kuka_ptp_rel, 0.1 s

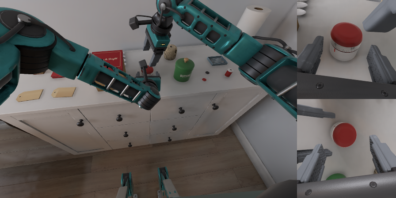R joints 70 24 -59 85 -116 90 -51, 563 -77 144, 27 23 -94, 93 19 32, 75. L joints 90 -5 -130 91 -164 76 128, 540 -65 58, 93 -11 -36, -12 -99 0, 75. Torso joints 165. Camera 114 -10 432, 60 -8 -79, -14 -99 0

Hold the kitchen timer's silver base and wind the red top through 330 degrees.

R: PTP_REL {A1 2.08, A2 -2.27, A3 -0.64, A4 -4.55, A5 1.36, A6 1.79, A7 -4.80}
L: PTP_REL {A1 1.85, A2 -1.01, A3 -1.64, A4 -1.23, A5 1.33, A6 -2.34, A7 1.29}
SET_torso({t1 -12.9})
